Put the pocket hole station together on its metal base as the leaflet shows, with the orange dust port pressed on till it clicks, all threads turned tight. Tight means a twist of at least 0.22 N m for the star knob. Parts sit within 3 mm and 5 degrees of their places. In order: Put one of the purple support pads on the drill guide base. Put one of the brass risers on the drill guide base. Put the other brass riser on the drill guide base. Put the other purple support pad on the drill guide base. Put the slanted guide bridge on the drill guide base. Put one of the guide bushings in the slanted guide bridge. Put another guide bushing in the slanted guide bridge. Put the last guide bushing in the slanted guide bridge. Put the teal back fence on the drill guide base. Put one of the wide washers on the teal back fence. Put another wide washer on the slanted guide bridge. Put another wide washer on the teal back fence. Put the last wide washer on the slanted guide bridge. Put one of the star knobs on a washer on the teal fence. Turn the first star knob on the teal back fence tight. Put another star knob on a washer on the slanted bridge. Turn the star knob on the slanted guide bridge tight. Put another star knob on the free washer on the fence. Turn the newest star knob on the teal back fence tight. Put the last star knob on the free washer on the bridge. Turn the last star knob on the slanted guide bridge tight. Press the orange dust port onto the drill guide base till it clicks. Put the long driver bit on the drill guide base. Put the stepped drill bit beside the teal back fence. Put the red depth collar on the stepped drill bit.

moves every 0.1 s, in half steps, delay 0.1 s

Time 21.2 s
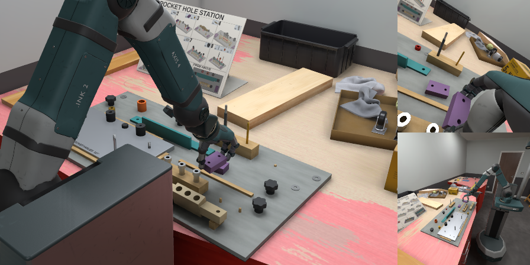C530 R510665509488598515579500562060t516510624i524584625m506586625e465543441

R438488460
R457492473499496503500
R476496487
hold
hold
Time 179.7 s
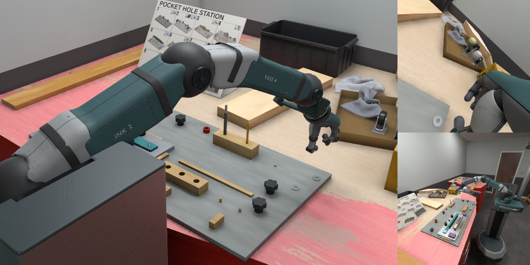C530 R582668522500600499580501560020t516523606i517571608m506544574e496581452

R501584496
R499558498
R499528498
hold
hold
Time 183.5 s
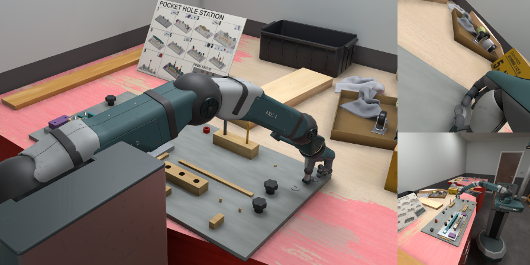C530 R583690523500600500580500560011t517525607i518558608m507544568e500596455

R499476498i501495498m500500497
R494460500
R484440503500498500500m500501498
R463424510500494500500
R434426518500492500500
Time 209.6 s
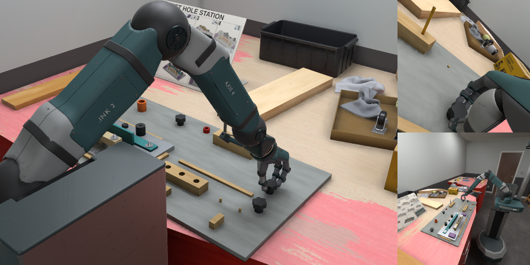C530 R549681507500600500577500564026t516524624i524566625m506565625e485562448

R441468533500488500500
R417476547500484500500t501517496m500491497
R407482555500480500500i499492498
R403488556500480500500t501518495
R401490557500478500500t501519495m500490496
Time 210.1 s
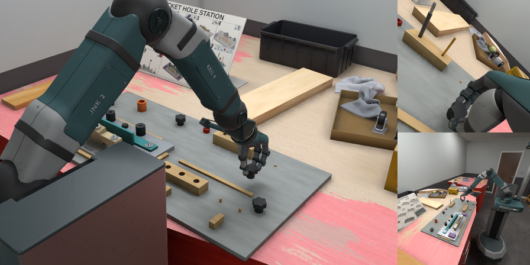C530 R534673515500600500570500572026t516525624i524566625m506565625e476555450

R399490558500478500500
R399490558501478502500
R399492558501480502500
R399490558501478502500
R399490558500478500500
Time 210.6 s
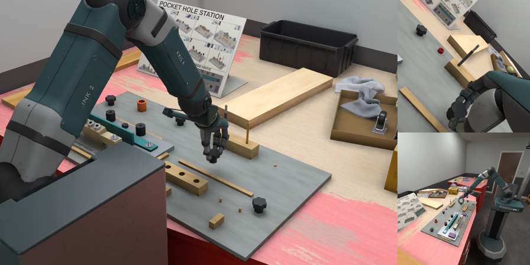C530 R510671529500600500555500584025t516525624i524566625m507565625e465552454

R397490558500478500500
R397492558501478502500
R397492558501478502500
R401496555500478500500
R404498554500480500500
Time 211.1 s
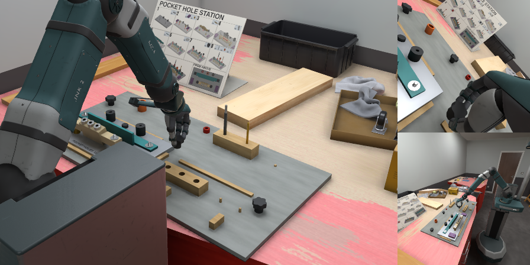C530 R485669543500600500538500593025t516525624i524566625m507565625e455552460

R416502546501484502500
R438508534501488502500
R462510519
hold
hold
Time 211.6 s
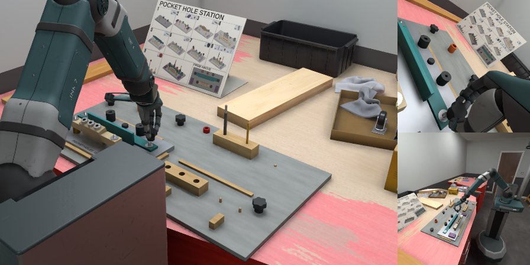C530 R468670553500600500525500597025t516525624i524566625m507565625e448554465

R497500499
hold
hold
R498504501501494496500
R496508499502490493500
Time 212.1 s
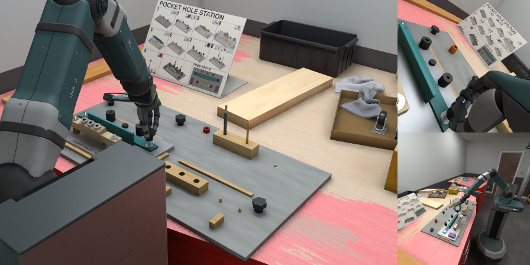C530 R467670553500600500525500597025t516525624i524566625m507565625e448554465

R496510499500492494500
R497510499
R500508500
R500506500
R500504500
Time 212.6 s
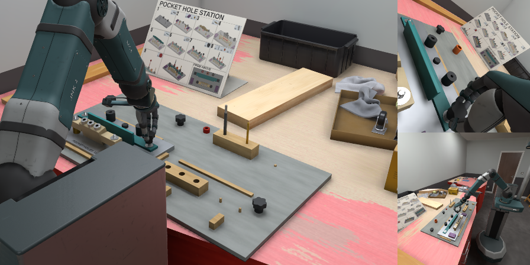C530 R467672553503600500520499598025t516525624i524566625m507565625e448556466

hold
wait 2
R500500500
R500502500
R500504500
R500504500
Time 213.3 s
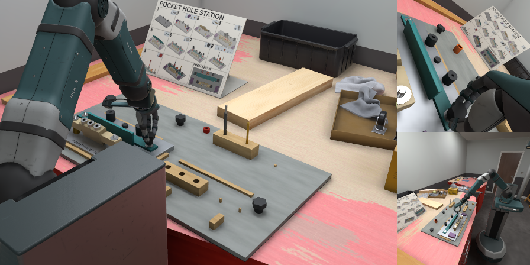C530 R467673553503600500521499598025t516525624i524566625m507565625e448556466

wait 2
Rt500509498i499496499m499495498
Rt500501500i500500501m500499500
Rt500498500i500502500m500502500
Rt500496500i500504500m501504500
R500504500t500493500i500508500m500510500
Ri500508500m500511500
Rt500498500i500505500m500507500
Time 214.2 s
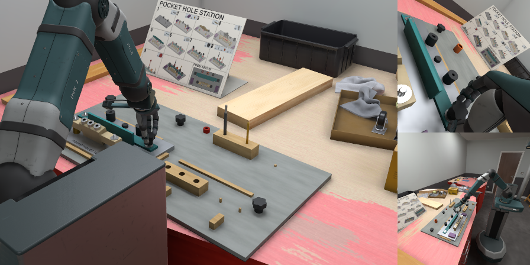C530 R467674553503600500521499598038t515519624i524572626m507572626e448556466

R500498500m500501500
hold
hold
R499498504501502502500
R501496510499506504500
R502496512500508506500
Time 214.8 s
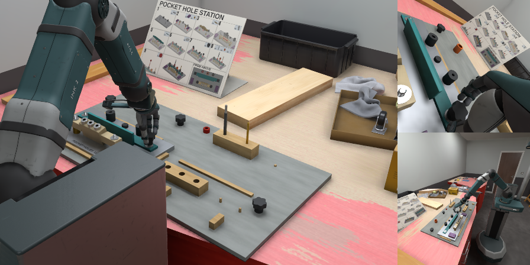C530 R467674554503600501521499598042t515519624i524575626m507575626e448556467

hold
Rt500502500
hold
Rt500504500
R494500506500498500500
R483500518500496500500
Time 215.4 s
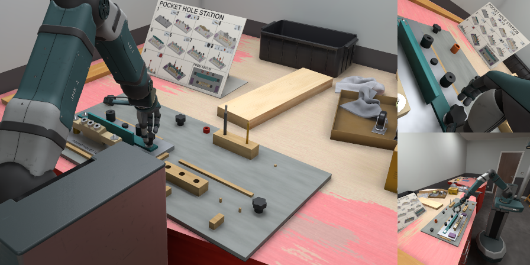C530 R467673555500600500524500597044t515516625i524575626m507575626e448557467

R480500528500496500500t501505500
R484500535500496500500t502507499
R497500535t502509499
R510500535t500510499
R522500526500502500500t498510499
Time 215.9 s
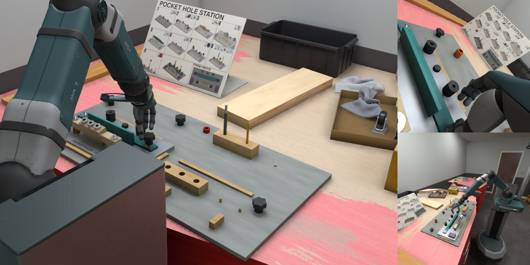C530 R463673561500600500522500598045t518515625i524575626m507575626e447560470

R529500517500504500500t495508499
R534502501500506500500
R532502489502506499500t493500499
R526502478t494497500
R515502470500504500500t494494500
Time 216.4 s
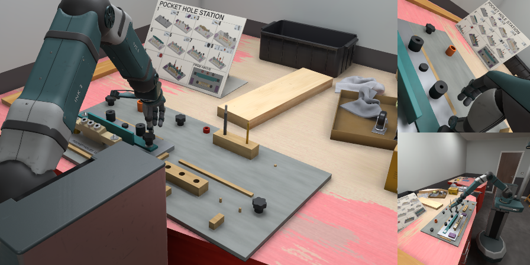C530 R470673564500600500525500597033t517528623i524575626m507575626e450562471

R503502465t496491501
R490504465498500501500t498489502
R480504471498496501500t501487502
R470502481500494500500t503488502
R465502495500494500500t507490501
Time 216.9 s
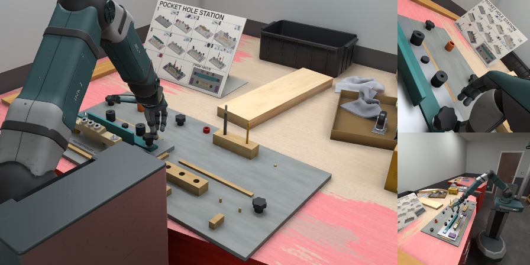C530 R471673557500600500526500596038t508522623i524575626m507575626e450559468

R465500510500494500500t508495501
R473502520t509499501
R483500529500496500500t507503500
R496500531t506506500
R508500531500500500500t504509500
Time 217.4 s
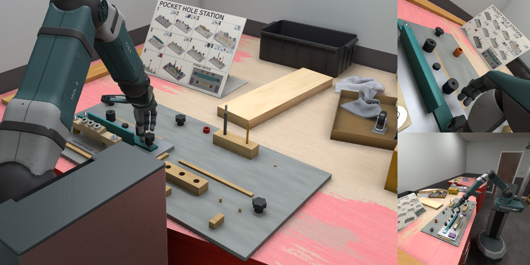C530 R464674560500600500522500598051t515509625i524575626m507575626e447559469

R521500524500504500500t501510500
R529502517500504500500t498511499
R533502504500506500500t495510499
R535502490500506500500t493506499
R530502475500506500500t491502500
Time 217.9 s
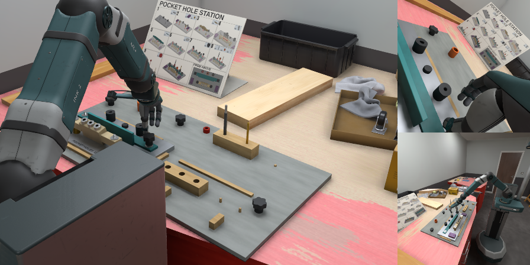C530 R468674565500600500524500597038t524522624i524575626m507575626e449563472

R518502466t490497500
R502502463t491493501
R488504466t494490501
R478504472500498500500t498488502
R468504481500496500500t501487502
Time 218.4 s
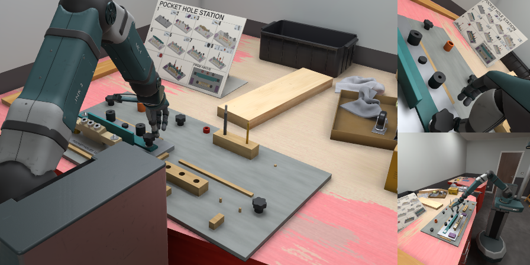C530 R472673559500600500527500596032t510528623i524575626m507575626e451559469

R464504493498494501500t506488502
R465502508500494500500t509493501
R473500520500494500500t510498501
R484500527500496500500t509503500
R496500531t507506500
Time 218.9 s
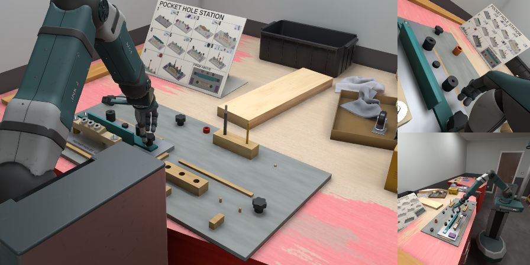C530 R464674558500600500522500597050t512510625i524575626m507575626e448559469

R508500531t505509500
R520500527500502500500t502510499
R529502516500504500500t499511499
R535500503500506500500t495510499
R535500490500506500500t493506500
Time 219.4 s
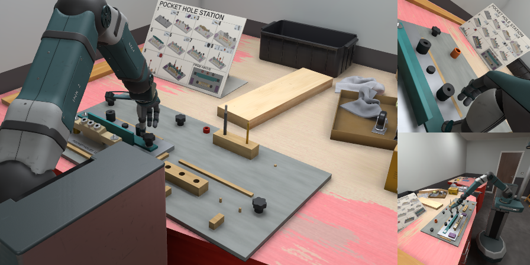C530 R466674565500600500523500597043t524517624i524575626m507575626e448563472

R528502478500506500500t491501500
R516504467t491497500
R502504463t491493501
R490504463t494490501
R477504470500498500500t497487502
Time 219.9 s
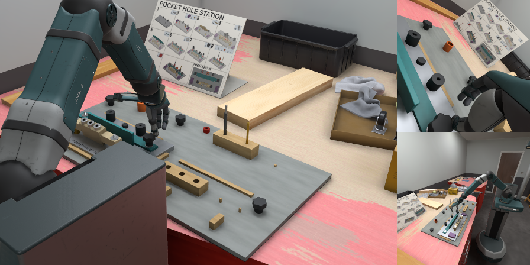C530 R472674560500600501527500596030t513530622i524575626m507575626e451560469

R468504481500496500500t501487502
R464504493498494501500t506488502
R467502507500494500500t509493501
R473500520500494500500t510498501
R484500529t509503500
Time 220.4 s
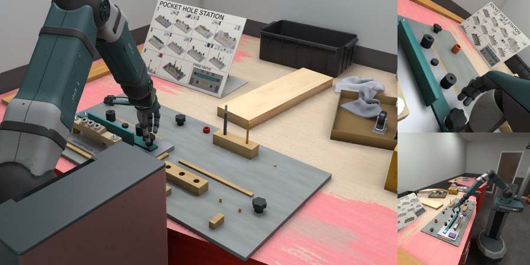C530 R466674557500600500523500597049t509512624i524575626m507575626e448558468

R494500532t507506500
R507500532t505509500
R519500525500502500500t502510500
R530502515500504500500t499511500
R535500503500506500500t496510499
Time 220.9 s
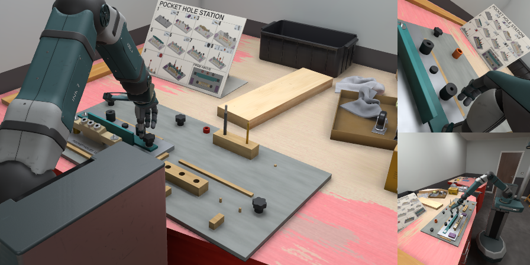C530 R465674564500600500522500597047t522513625i524575626m507575626e448562472

R535502490500506500500
R528502478500504500500t491501499
R516504467t490497500
R502504463500502500500t491493501
R490504463500500500500t493489502
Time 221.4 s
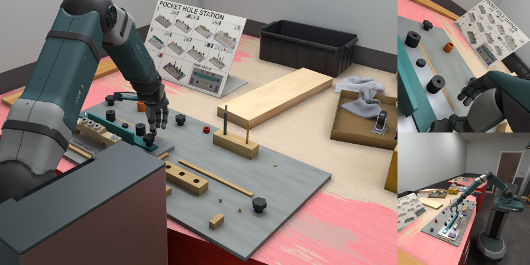C530 R472674562500600500527500596031t517529622i524575626m507575626e451562470

R479504469500498500500t497487502
R469504479500494500500t501486502
R464504493498494501500t506488502
R465502508498494501500t509492501
R473502520500494500500t510497501
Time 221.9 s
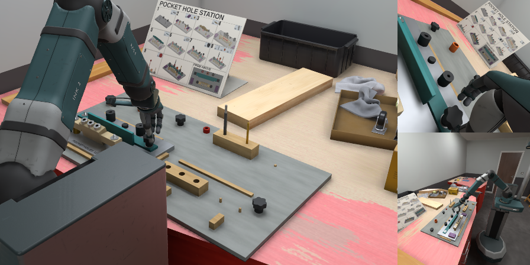C530 R467674556500600501524499597045t506515624i524575626m507575626e449558468

R484500529t509502500
R496500533t507507500
R508500531t504508500
R509498526t501510500
R501498523t498512499
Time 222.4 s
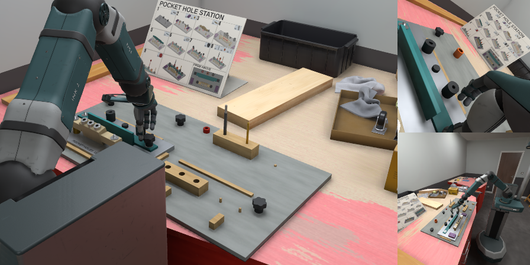C530 R464675563500600500522500598051t520509625i524575626m507575626e448562471

R496496518500498500500t495514499
Rt495507499
Rt497500500
hold
hold
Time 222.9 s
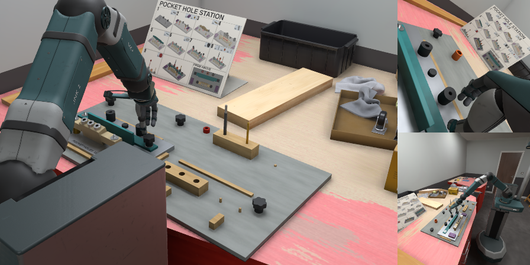C530 R464674566500600500521500598038t516522624i524575626m507575626e447563472

R501486496501496496500t499497500i500501500m500502500
R500472487501486489500
R500476468501466472500
R498490450502448457500
R500502443502442451500t500499500
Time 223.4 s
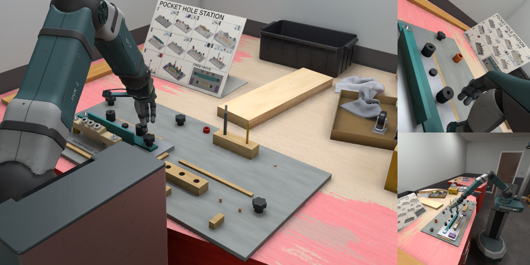C530 R465670563509600501510498600043t515518624i524576626m507577626e447559469

R500508445501446453500
R501522466500466470500
R500532487500486487500
R500526500
R500510500
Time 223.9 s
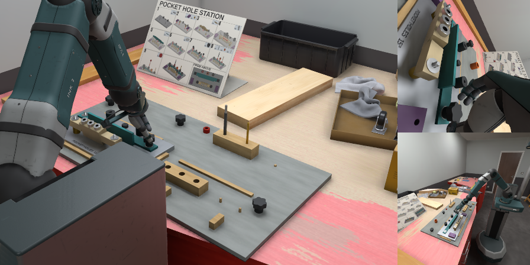C530 R465674553538592511473499596044t515517624i524576626m507577626e446555466

hold
hold
Rt500505500i500494500m500494500
hold
Ri500494500m500494500
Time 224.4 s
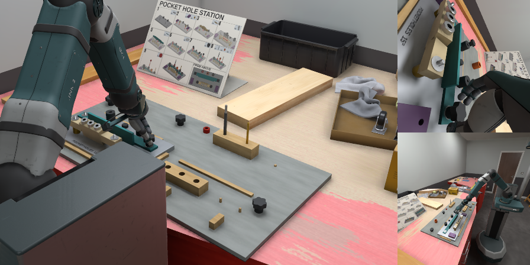C530 R465675553538592511473499596043t515518624i524575626m507576626e446556467

Rt500504500i500494500m500494500
Rt500503500i500494500m500494500
Rt500504500i500494500m500494500
Rt500499500i500494499m500500499
Rt500505499i499497499m499496498
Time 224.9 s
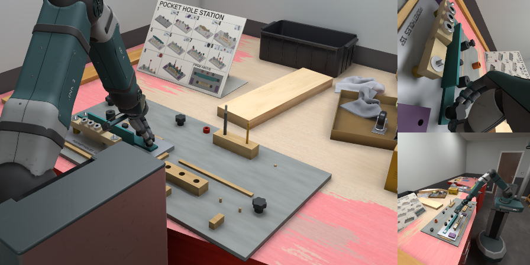C530 R465675553538592511473499596030t515522625i525565626m507568626e446556467

Rt501514497i499493498m499492497
Rt502523494i498490497m499488496
Rt502517496i499492497m500492497
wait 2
R502498499497512510500t502517496i498492498m500492497
R504498501494524521500
R507498502495532527500t502518495i498491497m500491496
